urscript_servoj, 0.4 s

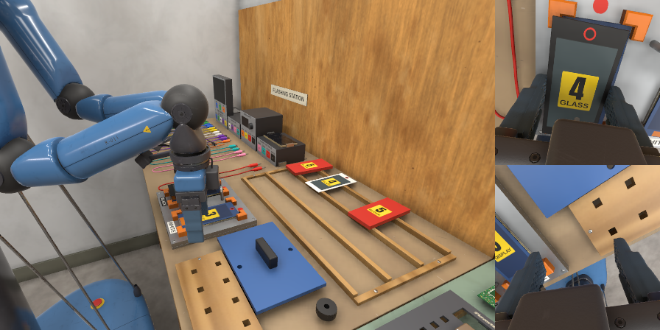R joints 28 -7 120 0 -112 0, 344 -359 77, 0 0 -100, -48 -88 0, 76. L joints -45 21 77 0 -98 35, 423 -123 36, 0 1 -100, -17 -99 -1, 65. Torso joints 688. Base. Camera 196 -800 405, 46 78 -42, 85 -52 -2
servoj([0.4965, -0.1249, 2.0873, -0.0016, -1.9603, 0.0052]) # right
rq_move(48) # right
servoj([-0.7799, 0.3614, 1.3479, -0.0041, -1.7117, 0.6061]) # left
rq_move(78) # left
set_torso([0.688])
set_base([0.000, 0.000, 0.0000])

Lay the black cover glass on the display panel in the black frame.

servoj([-0.7906, 0.3758, 1.3156, 0.0033, -1.6914, 0.6567]) # left
rq_move(92) # left
set_base([0.000, 0.000, 0.0002])
